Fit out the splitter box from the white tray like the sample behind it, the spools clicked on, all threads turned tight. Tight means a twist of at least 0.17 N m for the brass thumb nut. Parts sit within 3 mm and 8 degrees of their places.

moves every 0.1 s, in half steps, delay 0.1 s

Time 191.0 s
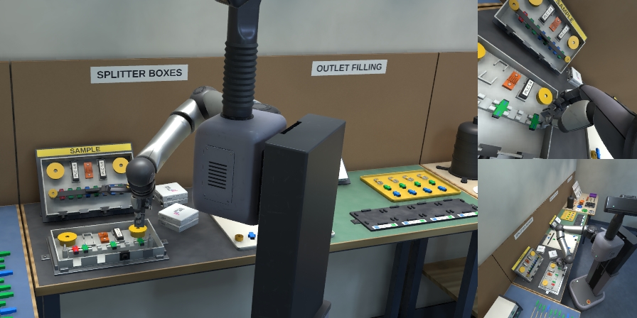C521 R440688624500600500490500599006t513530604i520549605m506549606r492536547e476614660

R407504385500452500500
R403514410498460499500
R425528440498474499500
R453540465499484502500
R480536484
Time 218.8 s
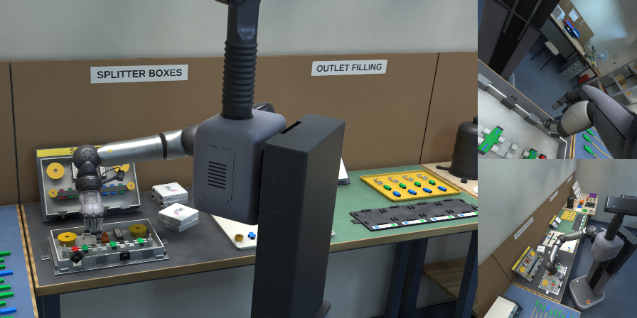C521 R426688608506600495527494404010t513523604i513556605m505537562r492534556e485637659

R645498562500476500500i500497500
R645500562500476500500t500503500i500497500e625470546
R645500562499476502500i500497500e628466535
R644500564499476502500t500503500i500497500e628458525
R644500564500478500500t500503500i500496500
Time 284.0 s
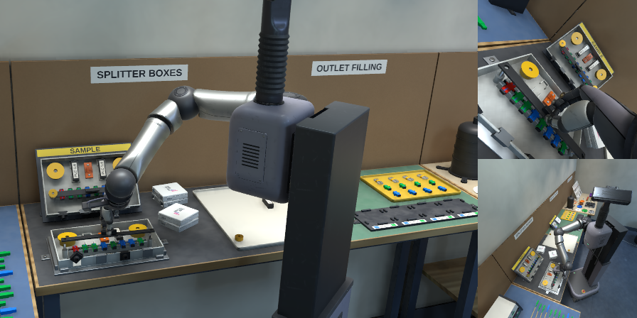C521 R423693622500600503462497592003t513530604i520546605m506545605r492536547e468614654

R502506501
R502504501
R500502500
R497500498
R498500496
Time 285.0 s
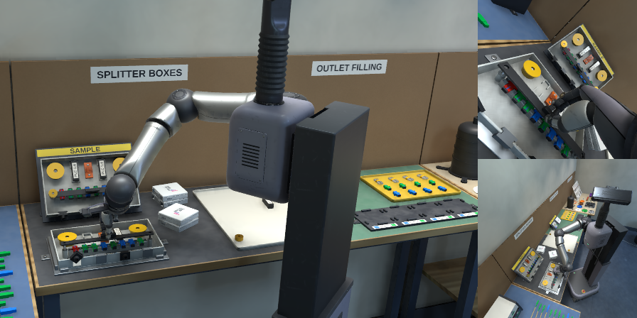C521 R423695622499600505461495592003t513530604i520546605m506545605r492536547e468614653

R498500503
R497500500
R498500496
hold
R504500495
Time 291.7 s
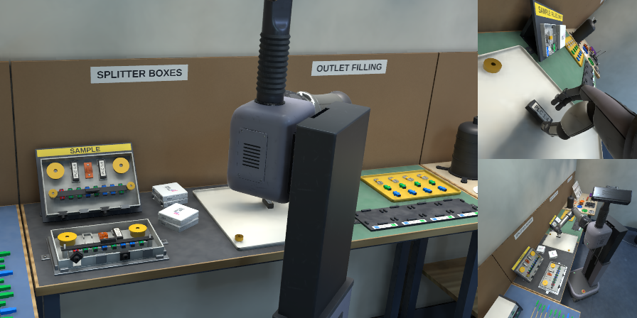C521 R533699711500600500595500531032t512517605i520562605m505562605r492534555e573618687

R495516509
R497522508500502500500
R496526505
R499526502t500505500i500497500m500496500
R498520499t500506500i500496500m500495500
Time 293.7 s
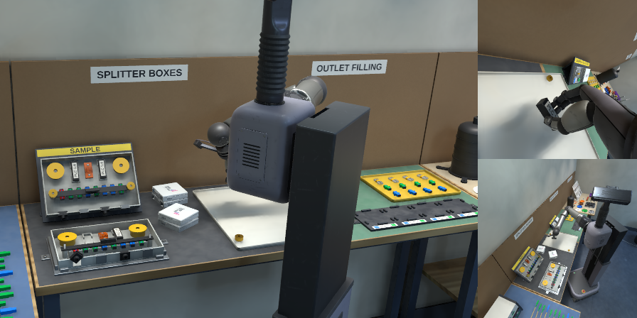C521 R498688704501600500554499584013t513527604i520553605m505552605r492534551e549608699

R351498424499412502500r500500498
R357500414499412502500e376478501
R364498407499410502500t500513496r500500498
R377498401499410502500
R386498399499410502500
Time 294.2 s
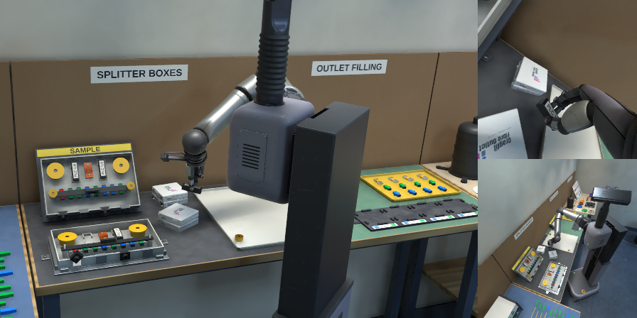C521 R468688686500600500491500600013t513527604i520553605m505552605r492534549e522602699

R399498396500410500500r500501499
R410498398500410500500
R419498400500408500500e445492479
R428498401499408502500
R431498404499410502500r500501499
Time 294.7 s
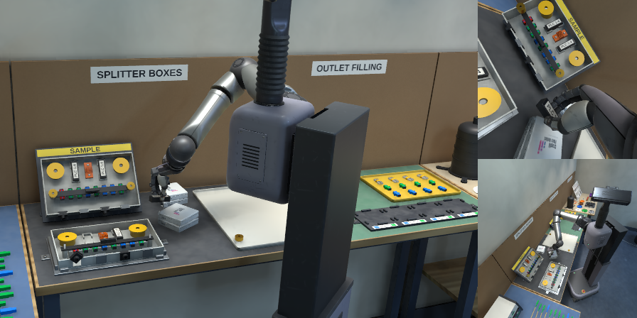C521 R449688665501600500431500572013t513527604i520553605m505552605r492535548e506600694

R419496410499410502500
R401496416499410502500
R387496420499410502500
R380498422500410500500e427484444
R383500425500412500500e423484433
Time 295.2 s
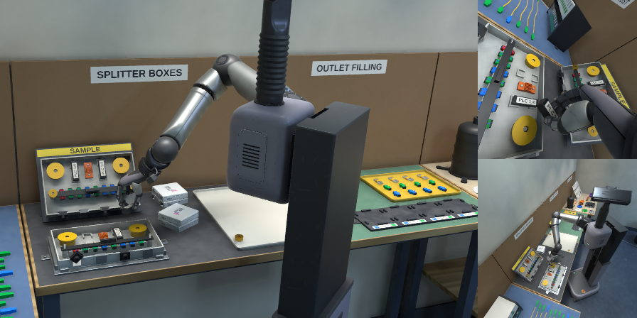C521 R428688647501600500401501514013t513527604i520553605m505552605r492536547e492596685

R390506430499418502500e415482414
R402524440498430503500
R418544452499444504500
R448558469500464503500
R474560484
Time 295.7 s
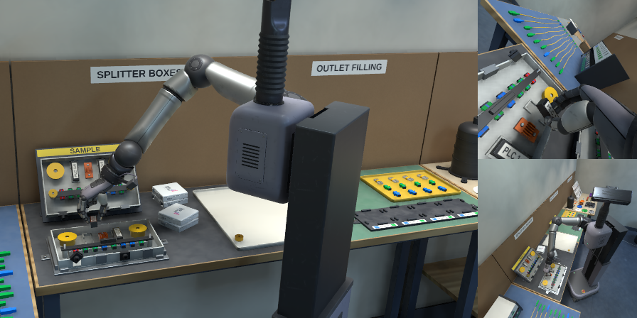C521 R408695635501600500406501465013t513527604i520553605m505552605r492536547e475596667

R494546495t499512496i500495499m500492496
R500528500
R501512498
hold
hold
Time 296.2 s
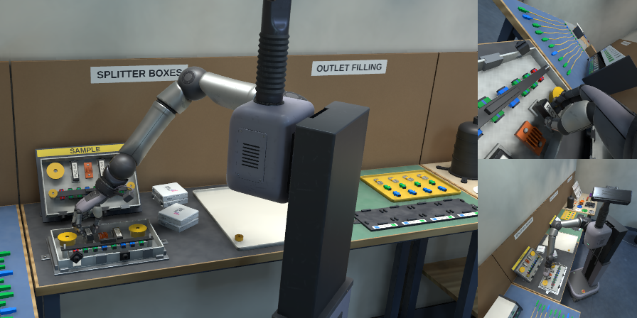C521 R408701635500600500407500463013t512526604i520552605m506552605r492536547e474602666

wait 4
R503498500
hold
hold
Rt501513497
hold
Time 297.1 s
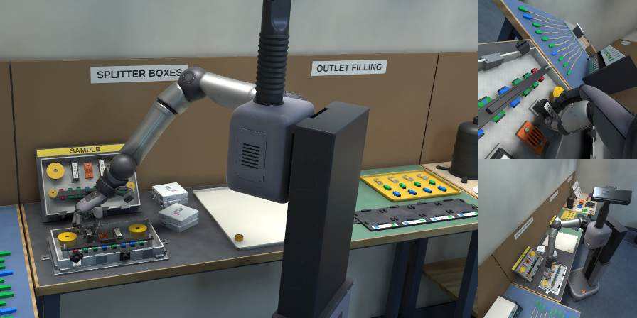C521 R408701635500600500407500463013t512526604i520552605m506552605r492536547e474603666

hold
R501504496509494505500
R499506494515492510500
R501508493515492510500
R501506496
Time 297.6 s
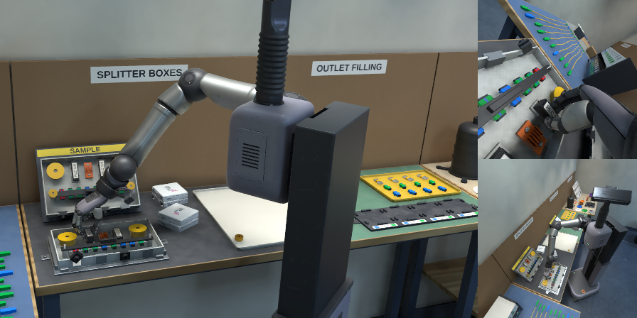C521 R408702634497600505408499460013t512526605i520552605m506552605r492536547e475605668

R500502500
R497502500
R497500498
R498500496
R499500494
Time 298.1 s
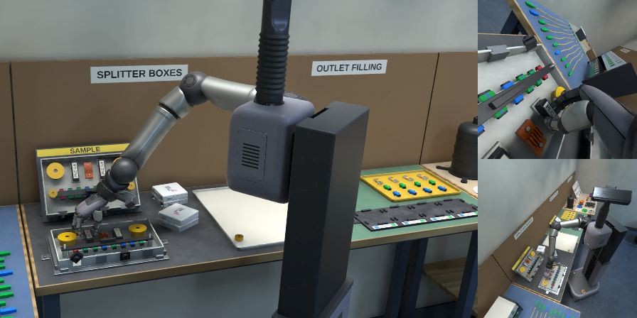C521 R407703634495600508409499459013t513526605i520552605m506551605r492536547e475606668

R504500495
R504500498
hold
R500500503
R499500502
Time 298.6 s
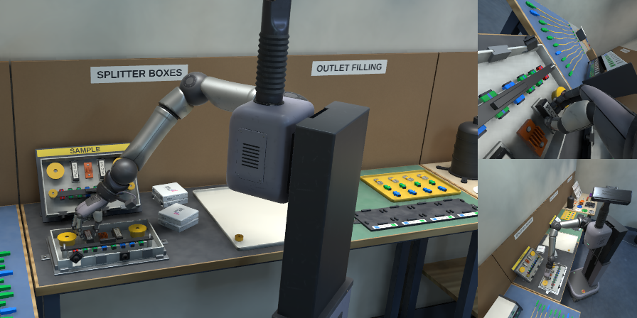C521 R407703634495600508409499459013t513526605i520552605m506552605r492536547e475606668

R498500499t501514495
R498500496
hold
R501500496
R502500497
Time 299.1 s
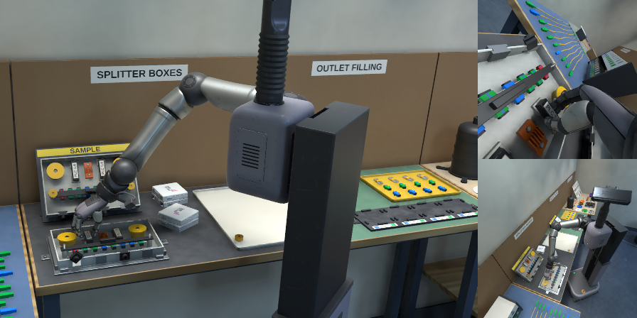C521 R407703634495600508409499459013t513526605i520552605m506551605r492536547e475607668

R501502498
hold
hold
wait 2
R501502498
R501504498t500510497i499497499m499494498
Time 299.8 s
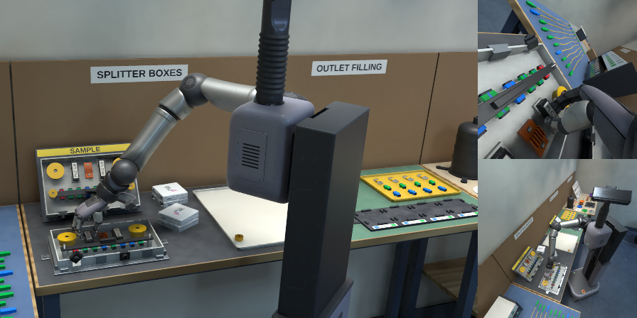C521 R407704634495600508409499459013t513526605i520552605m506551605r492536547e475607668

Rt500503499i500499499m500498499e502510504
R498504499t500499500i500501500m500501500
Rt500498500i500502500m500503500
Rt500497500i500504500m500504500
Rt500497499i500505500m500506500
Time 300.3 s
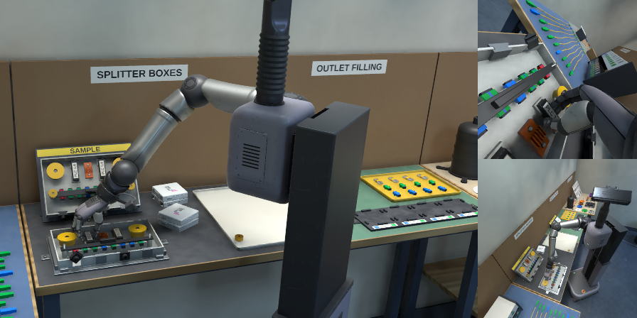C521 R407704634495600508409498459017t513523605i520554605m505551604r492536547e475608669

Rt500496499m500509501r500499504
Rt500498500m500511502r500498505
R500502497m500512503r500498506
Rm500513503r500499505
R497502498m500513503
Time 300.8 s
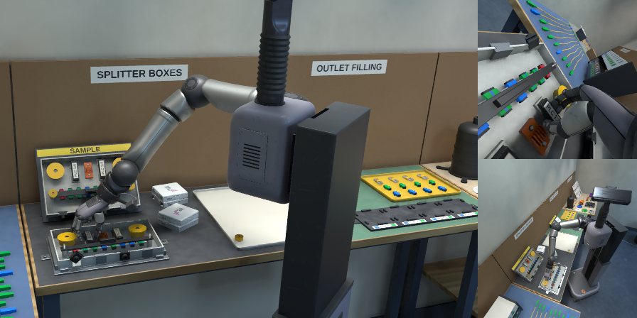C521 R408704634495600508409498459023t513520604i520558605m505553603r492534552e475609669

Rm500514503r500500502
Rm500515503
Rm500515503
Rm500516503
Rt500498500m500516503
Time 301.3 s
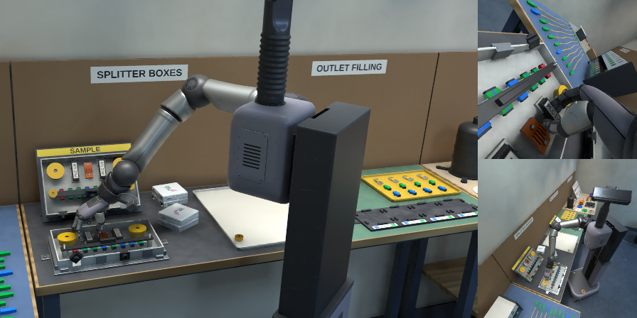C521 R408704635495600508409498459023t513521604i520558605m505555604r492534555e476609669

Rm500517503
Rm500518503
R494490495t500497500
R494466495m500519502
R507438498501492498500m500518502
R536414500502478497500t500499500m500510500
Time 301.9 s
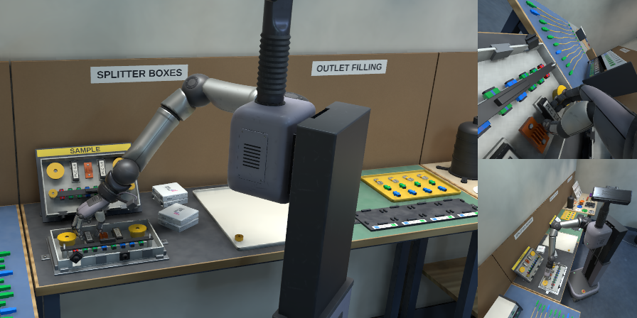C521 R408701635495600508409498459031t513519604i520558605m505567607r492534555e476604669

R575412509502458497500t500495500i500506500m500501499
R613432516502438494500m500493498
R637462520502424491500m500493499
R647484520502416491500m500494499
R650494520502412491500e538448513
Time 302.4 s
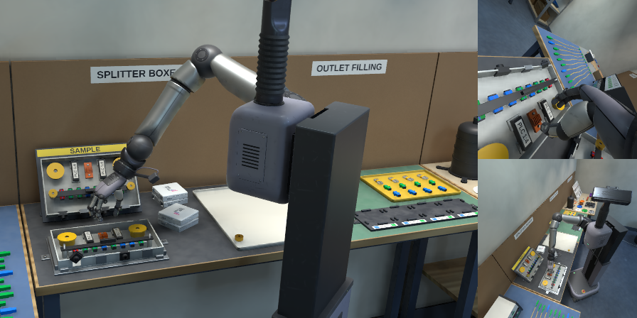C521 R426688637495600508430502428038t512515604i520564605m505567605r492534555e485584674

R652498521500412490500e532454508
R652498521500412490500
R652500521500412490500
R652500521500412490500
R652500521499412492500
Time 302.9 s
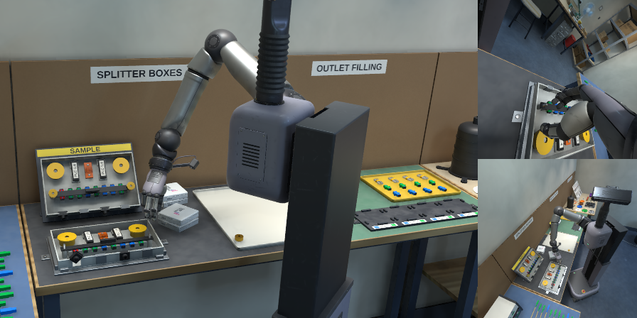C521 R458687641496600505487505401038t512514604i520564605m505565605r492534555e491576676

R649500519499414492500
R643500520501416493500
R637500520499418494500e512486497
R633502519499422494500e512494504
R624514517498428493500e504510511
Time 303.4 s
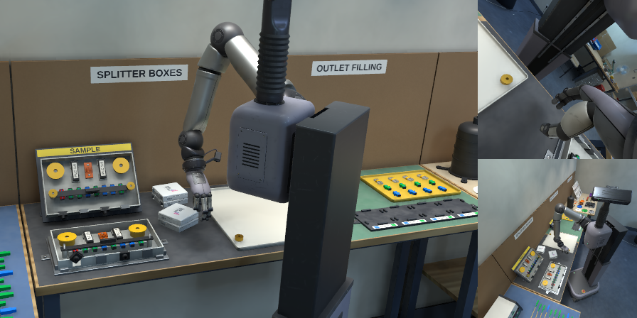C521 R489688646497600503547504412038t512514604i520564605m505565605r492534555e495572676

R611534515499434494500e487532513
R588550511498448496500e474550513
R556556506497466498500
R530546504497482498500
R513532500
